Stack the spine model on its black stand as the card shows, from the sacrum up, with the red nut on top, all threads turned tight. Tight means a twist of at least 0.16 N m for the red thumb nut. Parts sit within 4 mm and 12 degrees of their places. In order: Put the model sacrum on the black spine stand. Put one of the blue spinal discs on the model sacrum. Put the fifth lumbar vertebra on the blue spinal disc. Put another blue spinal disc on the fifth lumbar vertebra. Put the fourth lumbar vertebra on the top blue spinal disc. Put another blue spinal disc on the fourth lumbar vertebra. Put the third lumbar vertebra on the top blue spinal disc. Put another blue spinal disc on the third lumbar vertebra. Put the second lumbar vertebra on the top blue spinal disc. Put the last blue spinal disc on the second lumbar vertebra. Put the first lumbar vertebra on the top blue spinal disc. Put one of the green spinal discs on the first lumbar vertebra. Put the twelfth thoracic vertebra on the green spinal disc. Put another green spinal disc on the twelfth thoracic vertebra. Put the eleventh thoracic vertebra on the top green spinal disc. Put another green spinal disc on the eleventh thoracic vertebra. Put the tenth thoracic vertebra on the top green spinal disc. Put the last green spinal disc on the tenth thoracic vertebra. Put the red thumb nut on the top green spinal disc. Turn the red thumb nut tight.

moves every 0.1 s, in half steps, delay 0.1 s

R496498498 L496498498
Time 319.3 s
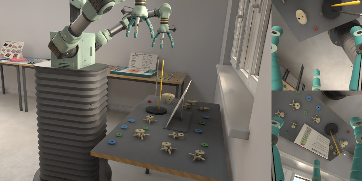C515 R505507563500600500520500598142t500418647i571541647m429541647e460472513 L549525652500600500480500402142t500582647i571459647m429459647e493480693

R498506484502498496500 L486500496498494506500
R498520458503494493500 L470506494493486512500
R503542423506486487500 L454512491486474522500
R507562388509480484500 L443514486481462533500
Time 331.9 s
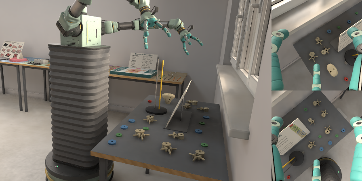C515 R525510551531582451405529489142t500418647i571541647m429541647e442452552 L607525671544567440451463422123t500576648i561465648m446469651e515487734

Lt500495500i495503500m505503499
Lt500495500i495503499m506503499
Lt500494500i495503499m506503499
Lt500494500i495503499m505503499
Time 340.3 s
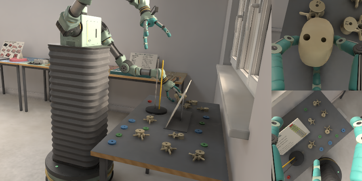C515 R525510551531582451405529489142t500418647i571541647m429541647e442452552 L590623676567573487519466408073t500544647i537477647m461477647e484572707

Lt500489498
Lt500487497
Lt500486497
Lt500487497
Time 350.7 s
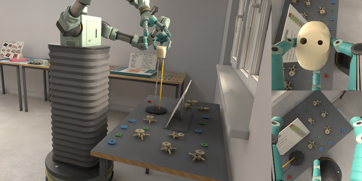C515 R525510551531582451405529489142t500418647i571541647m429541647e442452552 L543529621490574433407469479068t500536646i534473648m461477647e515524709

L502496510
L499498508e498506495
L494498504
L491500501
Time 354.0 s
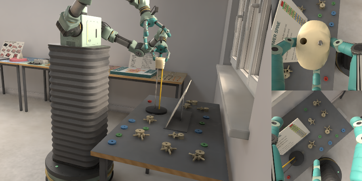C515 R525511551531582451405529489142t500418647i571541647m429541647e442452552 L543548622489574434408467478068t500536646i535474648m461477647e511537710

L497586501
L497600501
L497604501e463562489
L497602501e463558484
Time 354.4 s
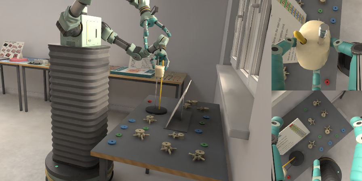C515 R525510551531582451405529489142t500418647i571541647m429541647e442452552 L543563622489574434408467478068t500536646i535473648m461477647e507545710

L497598503
L497594503
L495590502
L497588501
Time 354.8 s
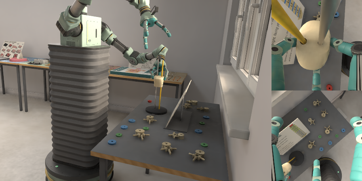C515 R525510551531582451405529489142t500418647i571541647m429541647e442452552 L543580622489574434408467478068t500536646i535473648m461477647e501554709

L497584501
L497580501
L497576501
L497574503
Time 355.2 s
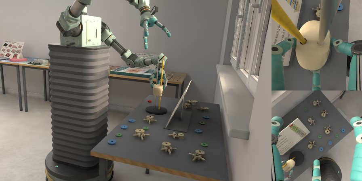C515 R525510551531582451405529489142t500418647i571541647m429541647e442452552 L543595622489574434408467478068t500536646i535473648m461477647e496560707

L497572501
L497570501
L497564501
L497558503
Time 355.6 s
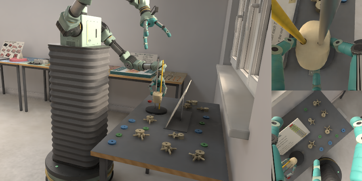C515 R525510551531582451405529489142t500418647i571541647m429541647e442452552 L543608622489574434408467478068t500536646i535473648m461477647e493563705

L497548501
L497536501
L497524501
hold
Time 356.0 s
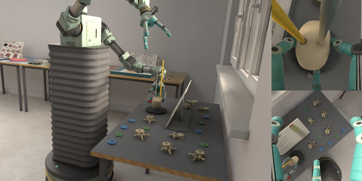C515 R525510551531582451405529489142t500418647i571541647m429541647e442452552 L543617622489574434408467478068t500536646i535473648m461477647e491564702

hold
hold
Lt500511500i511494500
Lt500523501i515491500
Lt500525501i515491500
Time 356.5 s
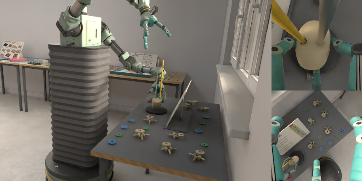C515 R525510551531582451405529489142t500418647i571541647m429541647e442452552 L543618622489574434408467478069t500537646i536473648m461477647e491565702

Lt500519499i510496499
L498498504t500503500i502503499
Lt500496500i499506499
hold
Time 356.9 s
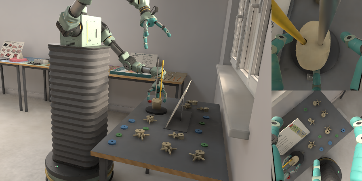C515 R525510551531582451405529489142t500418647i571541647m429541647e442452552 L543618622489574434408467478096t500562646i551466647m461477647e491565701

Li499503500
hold
Lt500499500
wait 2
Rt500500499i497498500m503498500
Rt500511503i487492504m516491505
Rt500512504i486492504m516491505
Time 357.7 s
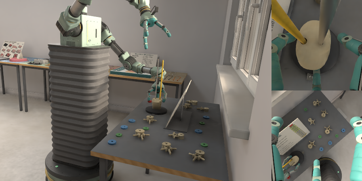C515 R525510551531582451405529489142t500418646i570540647m430540647e442452552 L543618622489574434408467478090t500556646i549471647m461477647e491564701

Rt500513504i486492504m516491504
Rt500509502i490494502m516491503
Ri493496500m516491501
Rt500505500i495497499m516491500
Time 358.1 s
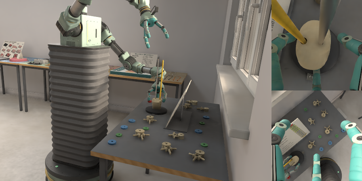C515 R525510551531582451405529489110t500432651i555531651m449530652e442452552 L543618622489574434408467478090t500556646i549471647m461477647e491564701

Rt500505499i495498499m516491499
Rt500506499i495497499m516491498
Rt500508499i494497499m515491497
Rt500510499i495497499m515491496
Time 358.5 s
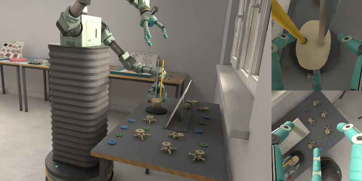C515 R525510551531582451405529489086t500440650i548528650m468519652e442452552 L543618622489574434408467478090t500556646i549471647m461477647e491564702

Rt500511498i495497498m515491495
Rt500510497i495497498m514492494
Rt500508497i495497498m514492493
Ri496498498m514492492
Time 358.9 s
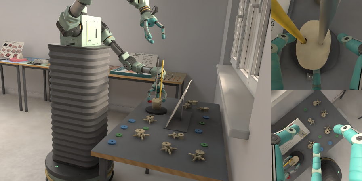C515 R525510551531582451405529489058t500452648i541524648m486508646e442452552 L543618622489574434408467478090t500556646i549471647m461477647e491564701

Rm513492492
R498496504m512493490
R498496506m512493490
Rm511494489
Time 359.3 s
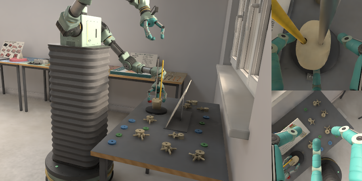C515 R525510551531582451405529489042t500457646i537522646m501499637e442452552 L543618622489574434408467478090t500556646i549471647m461477647e491564701

Rm510494488
Rm510494488
Rm507496489
R497498501m505497491
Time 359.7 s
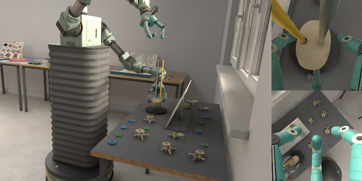C515 R525510551531582451405529489052t500457646i537522646m514492623e442452552 L543618622489574434408467478090t500556646i549471647m461477647e491564701

R493508497m502499493 L499496513
R486524487500502500500t500501500m501499494 L501492533
R476548475499504502500t500505498m501500494 L504490563
R469570465t500503498m501500494e495550461 L507486590
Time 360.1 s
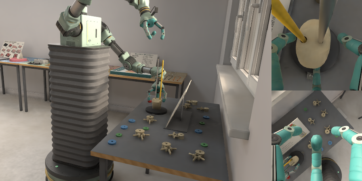C515 R524512550531582451405529489055t500457646i537522646m518489613e442452551 L543618624489574434408467478090t500556646i549471647m461477647e491565703

R460592457499506502500m500500494e492570447 L506478613500508500500
R452612449499508502500t500501498m500500494 L498464632503522499500
R446626444498512504500m500500494 L490448631503542497500
R443634441497512503500t500502498m500500494e486598446 L483436617506560496500
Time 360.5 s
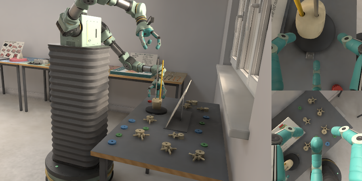C515 R519526543528582450404528492053t500460644i537522646m519489606e440462543 L544615641487575435407468481090t500556646i549471647m461477647e491566716

R443638441497514503500t500503498m499500494e487598453 L480428593506572496500
R443638441497514503500t500503498m499500495e488602458 L479426576506578496500
R443638441496516505500t500503498m499501495e487604464 L480426561506580496500
R442638443496516505500t500503498e486606468 L483428554504580495500
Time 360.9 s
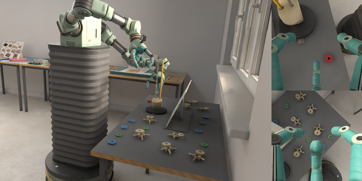C515 R509549533522582447403526499051t500464641i537522646m518489598e437477535 L540604658468577445406471515090t500556646i549471647m461477647e498558725

R439636444494514504500t500503498e485600474 L486428548502580494500
R438634441494514504500 L489430545502580494500
R436634442492512503500e478594484 L491430542502580494500e548418468
R434634441492510503500e477596488 L492432538502580494500e549410473
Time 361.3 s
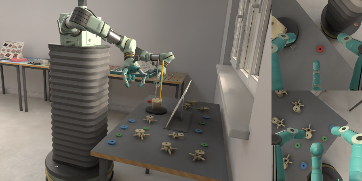C515 R500572523515581443403523507048t500467639i537522646m518490595e433493530 L538593667450580466421473554090t500556646i549471647m461477647e505546722

R432632440493510501500 L496434535501580494500e547404477
R431628438495508502500 L497434533500578496500e541400476
R430626440495506502500 L499434532500578496500e534402471
R431624442495504502500 L497436532499578497500e529408469
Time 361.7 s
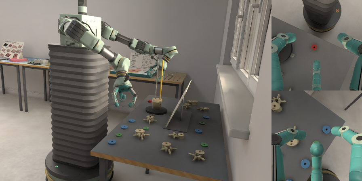C515 R489595513510579439403522512048t500468639i537522646m518490595e429508528 L537583674443582492452475584090t500556646i549471647m461477647e513531720

R442608451496502500500e482576506 L500436530499578497500e521412472
R455586463496502500500e485568509 L500438530498578499500e517410475
R471562477 L501438529498576499500e515406474
R483540488 L502438527498576499500e509404480
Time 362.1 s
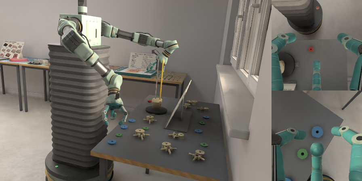C515 R479615503507577437403521514048t500468639i537522646m518490595e425520528 L537573679447583517494476597090t500556646i549471647m461477647e517516718

R493522497498502499500 L504440526498578499500e506414481
R496508500 L506442527498578499500e502422486
L506444527497578501500e499430493
L506444527497578501500e497428497
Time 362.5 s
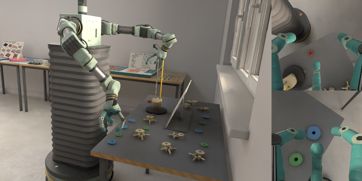C515 R477621502507576436403521515048t500468639i537522646m518490595e425524529 L539563684460584537536478590090t500556646i549471647m461477647e518500716

L507442525499578502500e493428501
L508444523499578502500e491432507
L509446524499578502500e492446514
L509448524499578502500e492458525
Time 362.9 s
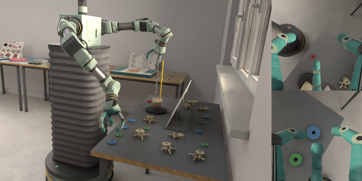C515 R477621501507576436403521515048t500468639i537522646m518490595e425524529 L541554688479584550573479565090t500556646i549471647m461477647e517487717

L511448524501578503500e491470535
L509448524501578503500e491470537
L510450522502576501500e489478545
L510450522502578501500
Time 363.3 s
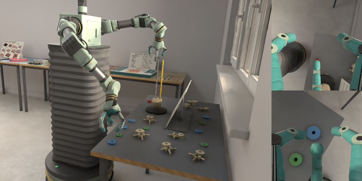C515 R477621501507576436403521515048t500468639i537522646m518490595e425524529 L543545691503584555594480527090t500556646i549471647m461477647e515480723

L510454522502578501500e488496558
L512454523502578501500e487504566
L512456523503576499500e487518571
L512458523503576499500
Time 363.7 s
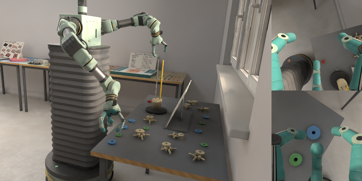C515 R477621501507576436403521515048t500468639i537522646m518490595e425524529 L546537694526583549596480482090t500556646i549471647m461477647e513478734

L511460524503578499500
L509462524503578499500
L509466525503578497500
L507468525503578497500
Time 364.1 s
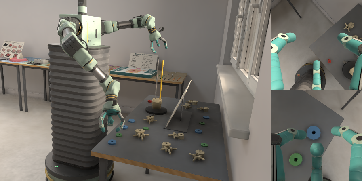C515 R477621501507576436403521515048t500468639i537522646m518490595e425524529 L549531697546583533579480442090t500556646i549471647m461477647e510484747

L505472524502578494500
L501476524502576496500
L497482523502568496500
L496486520502556496500
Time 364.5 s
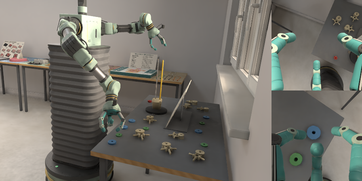C515 R477621502507576436403521515048t500468639i537522646m518490595e425524529 L551526700557581511545480413090t500556646i549471647m461477647e505496761

L496492514501540498500
L497494507501522498500
hold
hold
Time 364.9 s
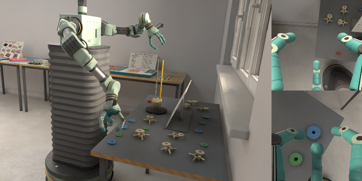C515 R477621502507576436403521515048t500468639i537522646m518490595e425524529 L550525703559580496521480404090t500556646i549471647m461477647e500503769

hold
hold
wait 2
R501516498t500500499
R505536493500498500500
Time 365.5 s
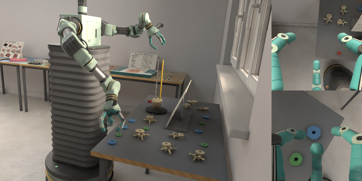C515 R477621502507576436403521515048t500468639i537522646m518490595e425524529 L550525703560580495520480404090t500556646i549471647m461477647e500503769

R508554492
R507556490t500501499
R505548493
R502536496500500500500t500501499
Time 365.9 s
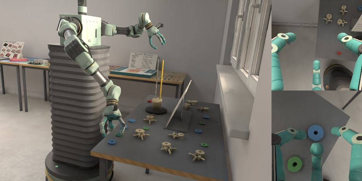C515 R478628500507576436403521514047t500468638i537522646m518490595e428529532 L550525703560580496520480404090t500556646i549471647m461477647e500503769

R501524498t500501499
R500514500
R497508501
R497502501
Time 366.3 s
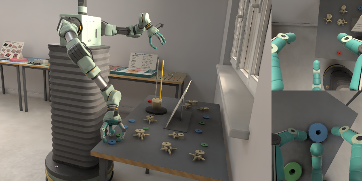C515 R479634500507576436403521514047t500469636i537522646m518490595e430534535 L550525703560580496520480404090t500556646i549471647m461477647e500503769

Rt500500499
Rt500500499
Rt500499499
Rt500500499
Rt500505499i497498501
Rt500508499
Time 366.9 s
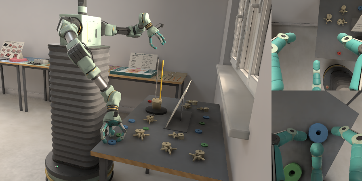C515 R479634499507576436403521514047t500469635i537522646m518490595e430534535 L550525703560580496520480404090t500556646i549471647m461477647e500503769

Ri497498501m500499500
Ri496497500
Ri495497500
Ri495497500
